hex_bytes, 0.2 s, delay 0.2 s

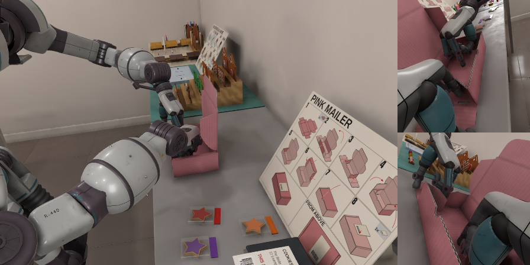R -74 553 933, 8 94 34, 43 -34 83, 0, tips 30 54 100, 26 60 154, 8 54 93. L -152 544 1087, -8 99 -13, -65 4 76, 44, tips 21 -14 150, 21 -102 152, 8 -54 93. Base. Camera 571, -4 45 89, 100 9 0

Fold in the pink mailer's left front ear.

800800800800800800FFF8008008008008008008008008008377F08147E18207F4A098008008007F77F4800800800800800800800
